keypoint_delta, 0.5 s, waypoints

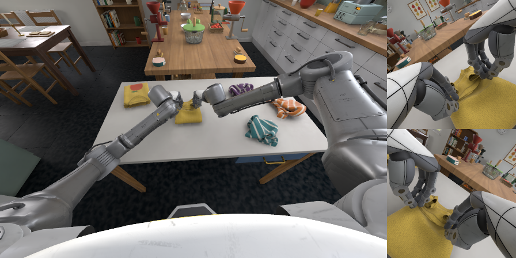R 16 541 576, -16 98 9, -28 -13 95, 0, tips 18 47 132, 24 58 134, 6 60 134, -11 62 131. L -84 540 569, 15 98 12, -13 14 -98, 0, tips 18 -44 133, 24 -59 135, 6 -61 135, -11 -60 131. Base. Camera 1412, 0 80 60, 100 0 0

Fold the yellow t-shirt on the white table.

R501533494501501493497499504t498492502i500504501m500502502r500500500 L501533493498501494500499505t499505502i500498500m500499501r500498500 B500500500
